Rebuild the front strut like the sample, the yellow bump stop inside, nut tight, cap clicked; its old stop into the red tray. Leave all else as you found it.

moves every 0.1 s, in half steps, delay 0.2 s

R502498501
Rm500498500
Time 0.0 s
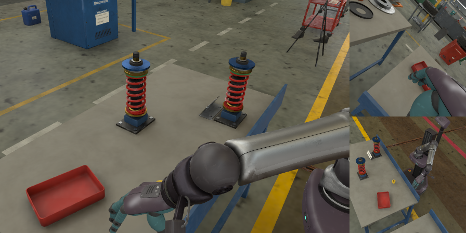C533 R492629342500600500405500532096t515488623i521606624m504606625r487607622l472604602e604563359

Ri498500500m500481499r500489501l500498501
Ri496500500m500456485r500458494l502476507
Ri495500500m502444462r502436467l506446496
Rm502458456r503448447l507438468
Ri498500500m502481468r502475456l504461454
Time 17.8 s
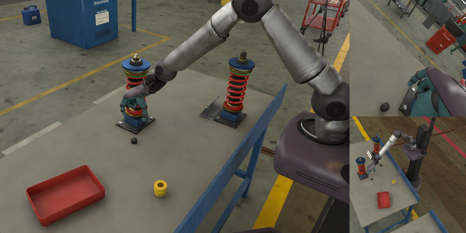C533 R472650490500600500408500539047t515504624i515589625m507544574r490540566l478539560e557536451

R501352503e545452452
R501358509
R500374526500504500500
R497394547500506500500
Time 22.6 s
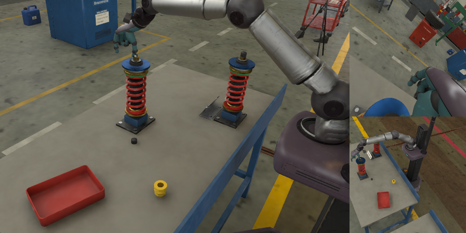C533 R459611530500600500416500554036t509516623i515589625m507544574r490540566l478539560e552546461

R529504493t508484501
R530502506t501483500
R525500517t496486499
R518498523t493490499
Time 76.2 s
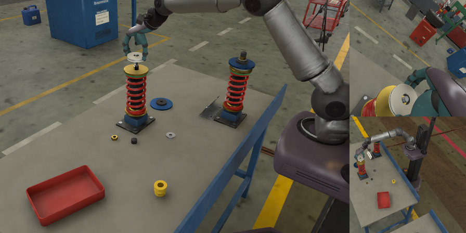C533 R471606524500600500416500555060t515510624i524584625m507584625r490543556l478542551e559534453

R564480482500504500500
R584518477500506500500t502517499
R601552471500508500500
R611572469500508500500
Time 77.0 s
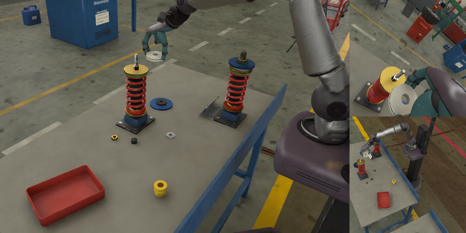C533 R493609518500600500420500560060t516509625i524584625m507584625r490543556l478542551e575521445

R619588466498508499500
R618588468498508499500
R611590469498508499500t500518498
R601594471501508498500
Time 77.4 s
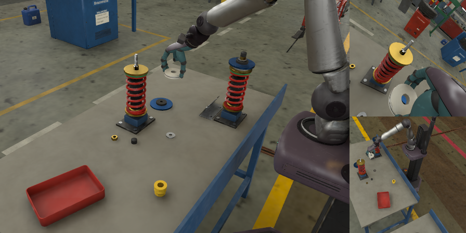C533 R512623512499600500423500564060t516509625i524584625m507584625r490543556l478542551e583517447

R584602477501506498500
R564610482
R542622488500504500500
R523630492499502502500e504576654
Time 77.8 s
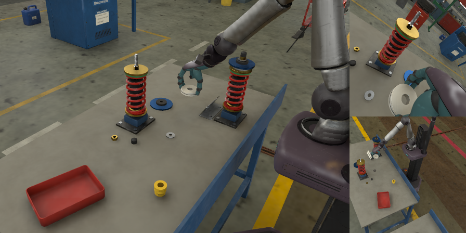C533 R527638508500600500426500567060t516510625i524584625m507584625r490543556l478542551e590517459

R509638495
R503642497
R501636498
R502626496
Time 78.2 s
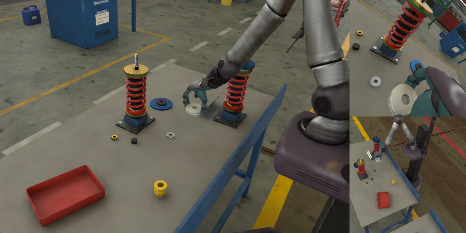C533 R531659507501600500426500568060t516510625i524584625m507584625r490543556l478542551e589530482

R501604498
R502582496
R503554499
R503532499t500515499i500493500m499492499
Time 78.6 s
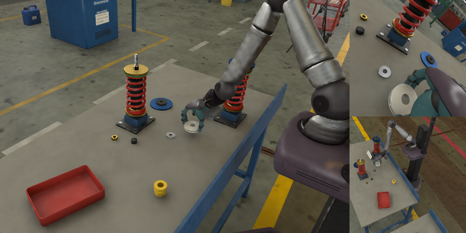C533 R531679507500600500426500568060t516510625i524584625m507584625r490543556l478542551e584546496

Rt500506500i500497500m500497500
Rt500499500i500501500m500501500
Rt500497500i500503500m500503500
Rt500496500i500505500m500505500
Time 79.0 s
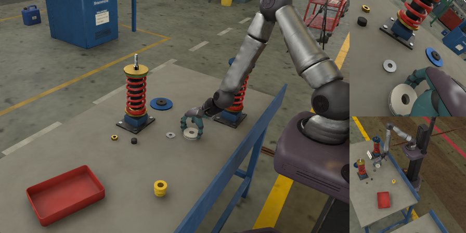C533 R531684507500600500426500568061t516509625i524585626m506585625r490543556l478542551e583550498

Rt500490500i500510500m500510500r500500503l501498502
Rt500492500i500507500m500507500r500499504l500499503
Rr500498507l501498506
Rl500500504
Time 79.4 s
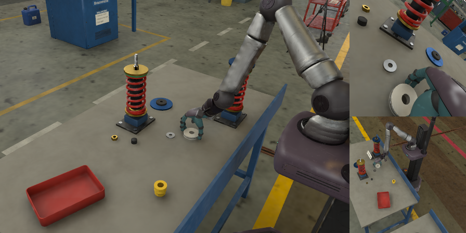C533 R531685507500600500426500568079t516500625i524594626m506594625r490542558l478541553e583550499

Rt499500500r500500504l500500502
Rr500500502l500500502
Rr500500502
Rr500500502
Rr500500502l501500501
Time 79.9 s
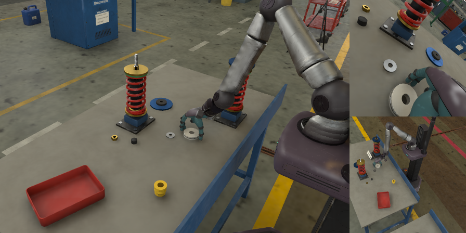C533 R531685507500600500426500568080t515499625i524594626m506594625r490541565l478540558e583550499

hold
hold
Rl500499501
hold
R501500498
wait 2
R501490498t500490499i500510499m500511500
R501476498t500489498i500512499m500512500
R501452498e515458476
R502426501
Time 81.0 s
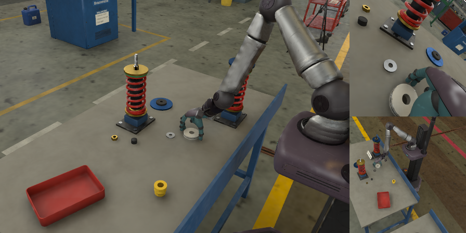C533 R531684507500600500426500568091t515494624i524600625m506600626r490541566l478539560e583550498

R502398501
R502376501
R501362498
R501354498
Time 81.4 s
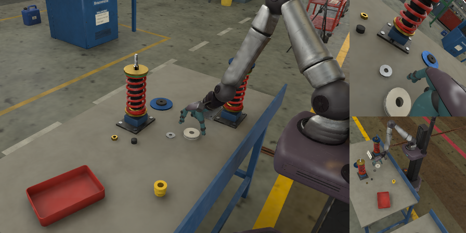C533 R531673507500600500426500568096t515488623i524604625m506606625r490541566l478539560e587537489

R501352498
R500352500
R491362501
R481370503500498500500
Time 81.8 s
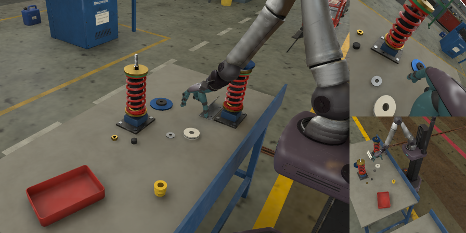C533 R531650507500600500426500568096t515488623i524604625m506606625r490541566l478539560e592520468

R459382509
R441390516500494500500
R418400524500494500500
R402410530500492500500
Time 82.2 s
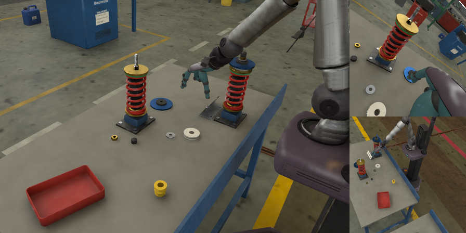C533 R527631508500600500426500567096t515488623i524604625m506606625r490541566l478539560e590514446

R390418534500492500500
R383422535500490500500
R380422536502490501500
R380422536502490501500
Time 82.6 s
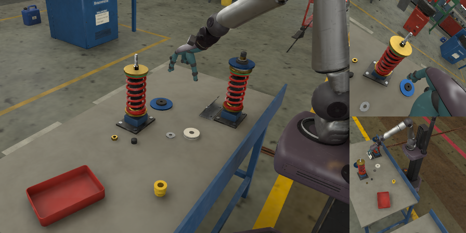C533 R511616512500600499423500564096t515488623i524604625m506606625r490541566l478539560e582517441

R381422534502492501500
R383424535500492500500
R386434534499492502500
R393448533499492502500
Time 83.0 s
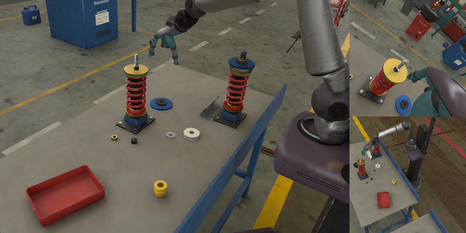C533 R492604518500600500420500560096t515488623i524604625m506606625r490541566l478539560e571523444

R410478527501492503500
R430514520
R455558513501496503500
R475594507
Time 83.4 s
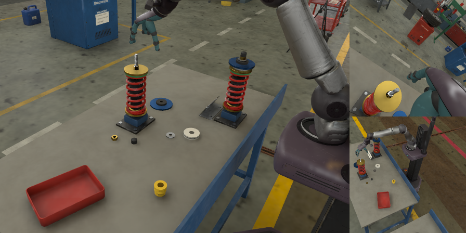C533 R475597523500600500417500556096t515488623i524604625m506606625r490541566l478539560e562531450

R491612505
R499614502
R502596501500500500500
R503574499
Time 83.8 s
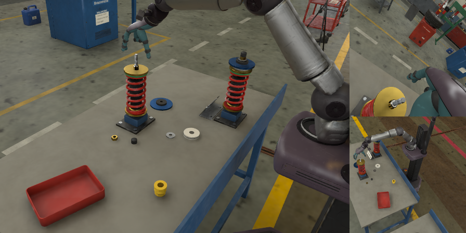C533 R470611524500600500417500555096t515488623i524604625m506606625r490541566l478539560e557536453

R503548499
R503528499
hold
hold
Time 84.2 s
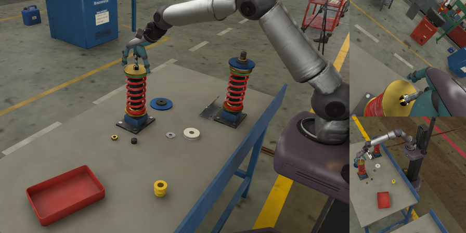C533 R470623524500600500417500555096t515488623i524604625m506606625r490541566l478539560e555539455

hold
Rt500514502i500492501m500492500
Rt500516502i500488501m500488500
Rt500511501i500490500m500488500
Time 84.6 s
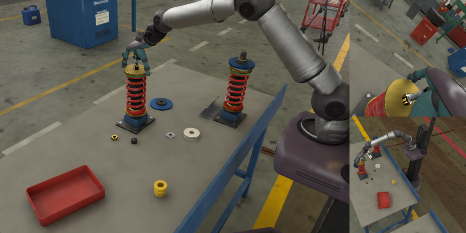C533 R470624524500600500417500555096t515488623i524604625m506606625r490541566l478539560e555539455

Rt500504501i500503499m500499500
Rt500512502i499501501m500497501r500500498l501500499
Rt501521502i499496502m500492500r500500497l501500497
Rt501527501i499491502m500489500
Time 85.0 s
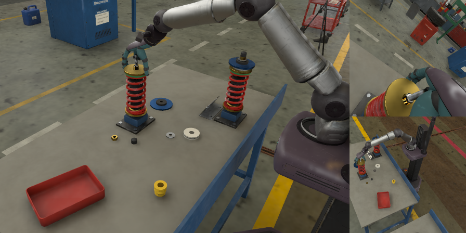C533 R470624524500600500417500555091t515494624i524600625m506600625r490541566l478539560e555539455

Rm500488500r500500497l501500497
Ri499492502m500488500r500500497l501501497
Rt500525501
Rr500500497l500500498
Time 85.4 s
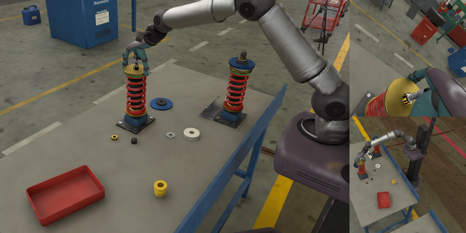C533 R471624524500600500417500555088t515496624i524600626m506599625r490540562l479539556e555539455

Rl500500498
hold
Rt499525501r500501497l500501498
R503492503
R503482503
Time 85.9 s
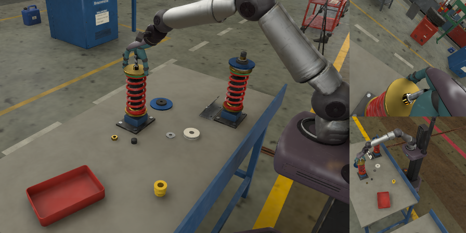C533 R470624524500600500417500555088t515496624i524600626m506599625r490540559l479540553e555539455

R503466503
R503448503r500501499l500501499
R504428502
R504414502
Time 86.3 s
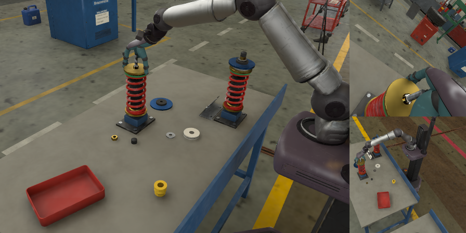C533 R470621524500600500417500555088t515496624i524600626m506599625r490541557l479541552e556538455

R504402502r499501499l500501500
R505400498
R511404485500498500500
R520422469500496500500
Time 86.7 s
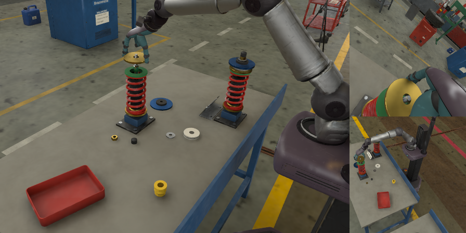C533 R471608524500600500417500555088t514497624i524600626m506600625r490542556l478542551e559535453

R534452447500494500500e537458459
R547488426500490500500e545452450
R558522405500488500500
R566546391500486500500
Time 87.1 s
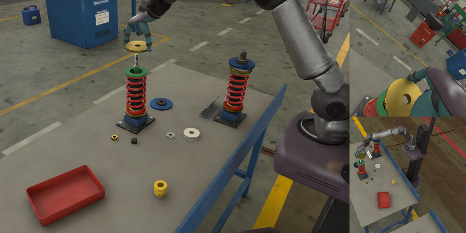C533 R474599517500600500415500553088t514497624i524600626m506600625r490543556l478542551e564528447

R571558385500486500500
R573564381500486500500
R573566381500486500500
R570570386498488499500
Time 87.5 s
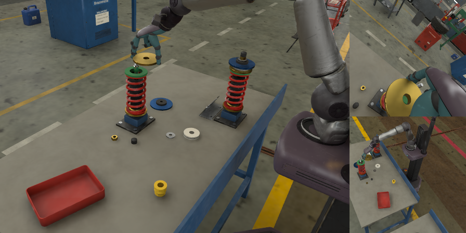C533 R484607500499600500411499546088t514497624i524600626m506600625r490543556l478542551e575520440

R563578399498488499500
R553590416498490499500
R538608440
R527624462
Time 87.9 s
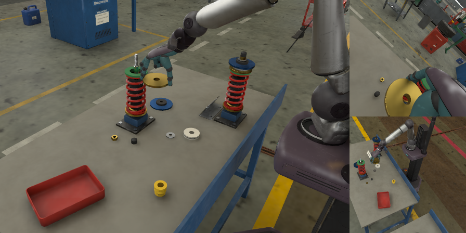C533 R494619483499600500409500540088t514497624i524600626m506600625r490543556l478542551e582516437

R515638480500498500500
R508644491
R505648498
R504648500t502524501m501487500
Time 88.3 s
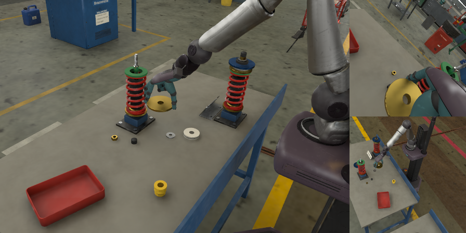C533 R497640478500600500408500539088t514497624i524600626m506600625r490543556l478542551e576521447

R504650500
R503646499
R503638499
R501624498
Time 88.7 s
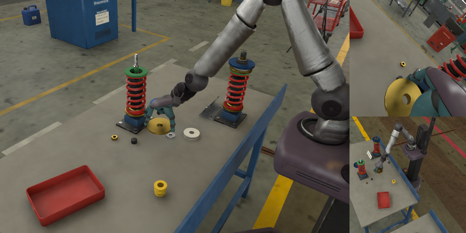C533 R497664478500600500408500539088t515497624i524600626m506600625r490543556l478542551e566534466

R503600499e463588560
R503574499500500500500e473568543
R502544501
R503524499t500516501i499495501m500492500
